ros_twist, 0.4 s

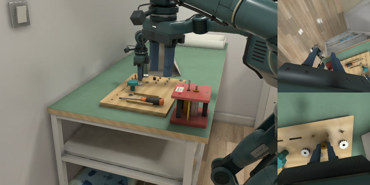R 601 -323 841, 0 0 -100, -8 -100 0, 21. L 423 345 1105, 0 -1 -100, 69 -73 0, 46. Base. Camera 351 989 1310, 18 -90 -39, -98 -20 1

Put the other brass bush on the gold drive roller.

right_twist: {linear: {x: -0.004, y: 0.003, z: 0.018}, angular: {x: 0.00, y: 0.00, z: 0.00}}
right_gripper: {position: 0.015}
left_twist: {linear: {x: 0.000, y: 0.000, z: 0.000}, angular: {x: 0.00, y: 0.00, z: 0.00}}
left_gripper: {position: 0.046}
cmd_vel: {linear: {x: 0.000, y: 0.000}, angular: {z: 0.000}}
